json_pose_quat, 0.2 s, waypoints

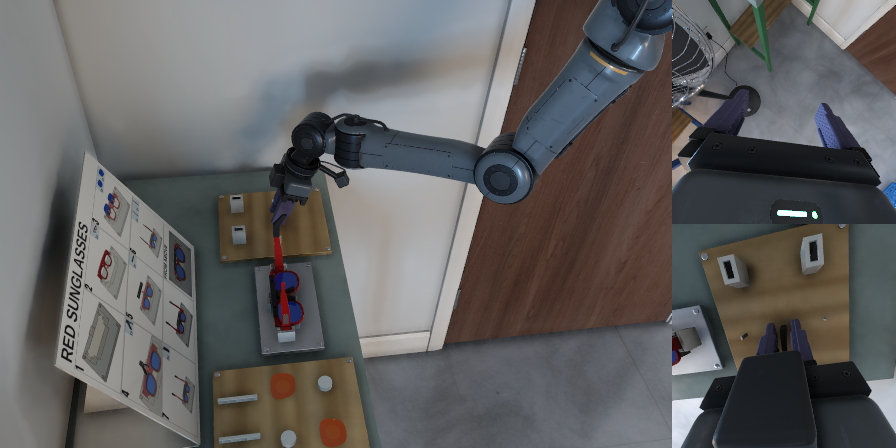R 220 -750 852, 24 -24 -94, -70 -71 0, 22. L 476 46 1040, -10 -51 -85, -97 25 -3, 94. Base. Camera 951 -109 1811, -58 -40 -71, -60 80 4
{"right": {"position": [0.220, -0.750, 0.852], "rotation": [0.065, 0.911, -0.373, 0.161], "gripper": 0.022}, "left": {"position": [0.476, 0.046, 1.040], "rotation": [0.205, 0.585, -0.764, 0.179], "gripper": 0.094}, "base": [0.000, 0.000, 0.000]}

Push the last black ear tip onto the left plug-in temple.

{"right": {"position": [0.221, -0.750, 0.852], "rotation": [0.066, 0.911, -0.374, 0.161], "gripper": 0.000}, "left": {"position": [0.476, 0.047, 1.041]}}
